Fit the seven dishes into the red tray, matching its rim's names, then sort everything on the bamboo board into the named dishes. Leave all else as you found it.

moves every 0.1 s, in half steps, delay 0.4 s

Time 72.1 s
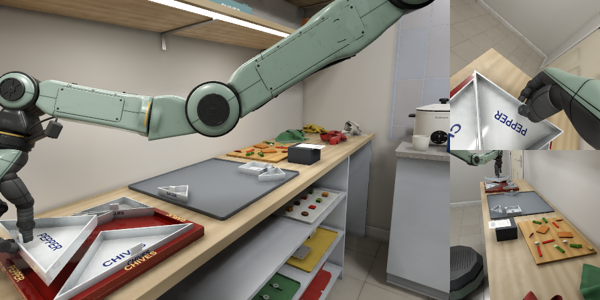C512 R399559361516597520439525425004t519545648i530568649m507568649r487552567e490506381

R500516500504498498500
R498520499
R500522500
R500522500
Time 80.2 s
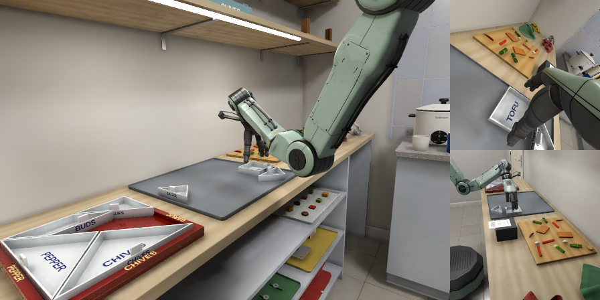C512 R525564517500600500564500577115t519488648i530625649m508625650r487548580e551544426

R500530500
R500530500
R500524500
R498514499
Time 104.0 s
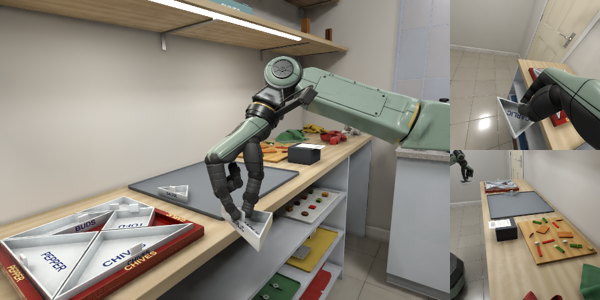C512 R497549358508597475403501474000t519546648i522567650m508554576r487552568e599516352

B560501502
B558501501
B555501500
B551501499
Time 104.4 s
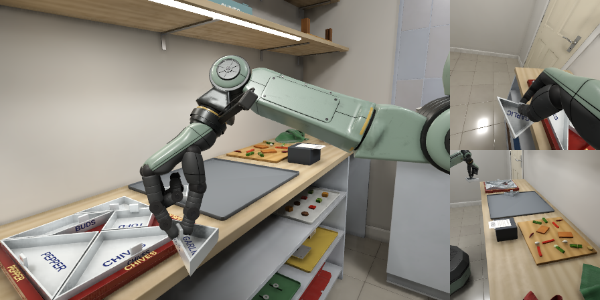C512 R472549345508597476404502473000t520546648i522567650m508554576r487552568e575516341

B546500499
B540500499
B533500500
B527500500
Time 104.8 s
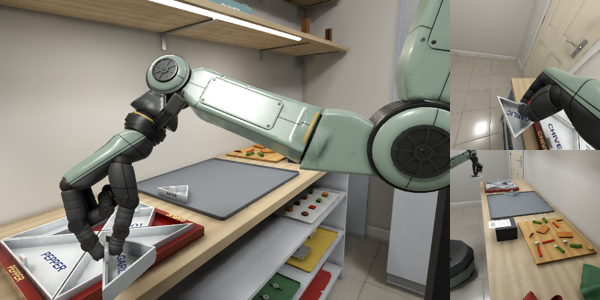C512 R449549334509597476404502473000t520546648i522567650m508554576r487552568e551516330

B519500500
B511500500
B505500497
B506500488
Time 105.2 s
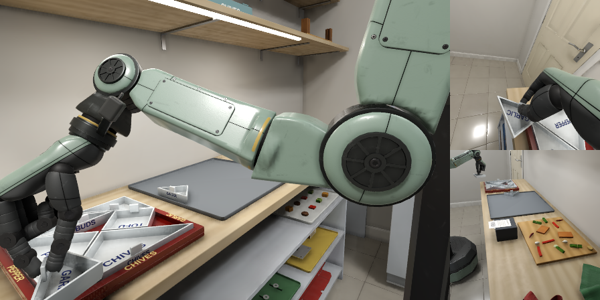C512 R434549327509597476404502473000t520546648i522567650m508554576r487552568e535516323

B514500474
R497500500 B522500460
R493504500 B526499452
R494502501 B527499450
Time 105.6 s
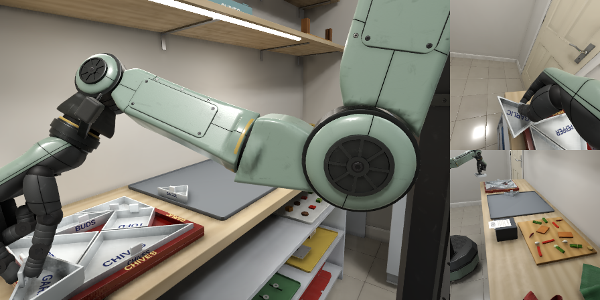C512 R430549326508597476404502473000t520546648i522567650m508554576r487552568e529516320

B525499456
B519500466
B511500480
hold
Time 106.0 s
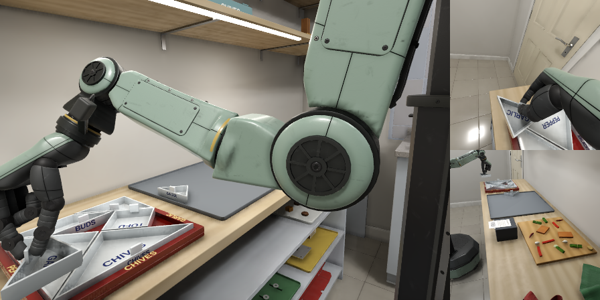C512 R423549337506597475401502484000t520546648i522566650m508554576r487552568e522516321

R502498497
hold
hold
hold
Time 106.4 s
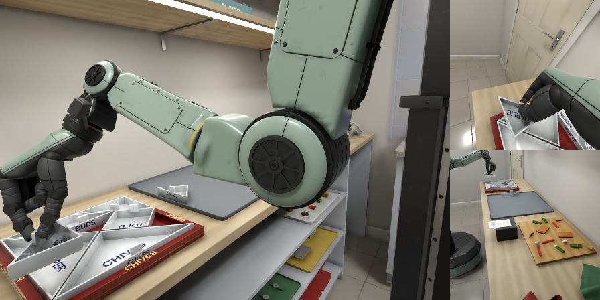C512 R418549350503597474400502494000t520546648i522566650m508554576r487552568e514516323

R507500510500514500500
R518500523500530500500
R530500534500542500500
R534502541500552500500
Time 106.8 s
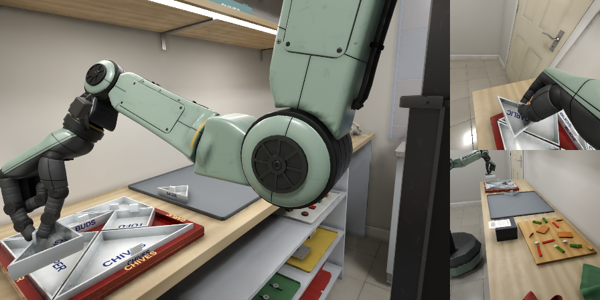C512 R418549349503597474400502494000t520546648i522566650m508554576r487552568e514516323

R536504545501558498500
R536504545503558500500
R536502543503558500500
R538502544501558498500
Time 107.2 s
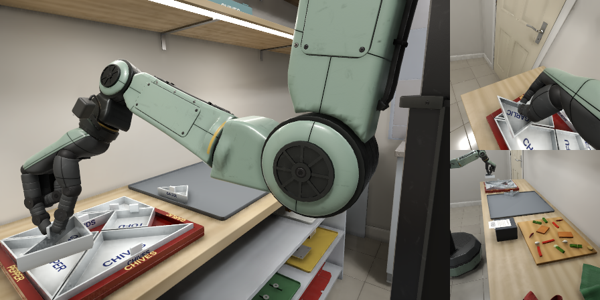C512 R422549355497596474402502519000t520546648i522566650m508554576r487552568e519517319

R536502545501558498500
R535502544503560500500
R535504544503560500500
R536504543501558498500
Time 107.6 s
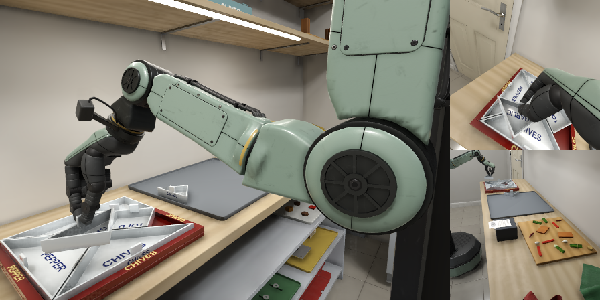C512 R430550365486597478420502560000t520546648i522566650m508554576r487552568e529518312

R535502544501558498500
R535502544501558498500
R533504543501560498500
R533504543501560498500
